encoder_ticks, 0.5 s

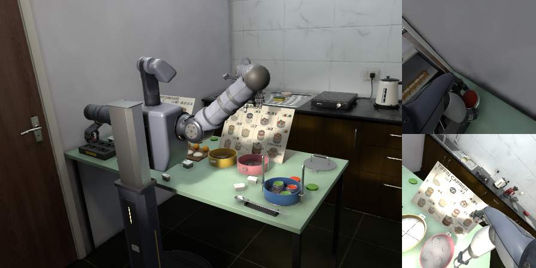R joints -6 130 26 121 105 -56 50, 463 -270 324, 0 0 -100, 100 0 0, 96, tips 15 -12 123, 21 106 124, 4 106 125, -13 107 122, -28 104 102. L joints 67 82 -87 48 63 -83 124, 296 836 31, 9 15 -99, 85 -52 0, 27, tips 15 -17 124, 14 -74 125, 6 -44 68, -9 -40 60, -21 -40 55. Torso joints 629. Base. Camera -979 -988 764, 77 55 -33, 56 -82 -7
1978,3527,2343,3425,3239,1411,2618,96,15,-12,123,21,106,124,4,106,125,-13,107,122,-28,104,102,2814,2983,1057,2595,2768,1102,3462,27,15,-17,124,14,-74,125,6,-44,68,-9,-40,60,-21,-40,55,629,0,0,2048

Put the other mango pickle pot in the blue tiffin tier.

1977,3528,2343,3425,3240,1411,2618,96,15,-12,123,21,106,124,4,106,125,-13,107,122,-28,104,102,2893,3087,1132,2845,2674,973,3421,12,16,-40,119,18,-52,120,6,-44,63,-10,-41,57,-21,-41,52,629,0,0,2048
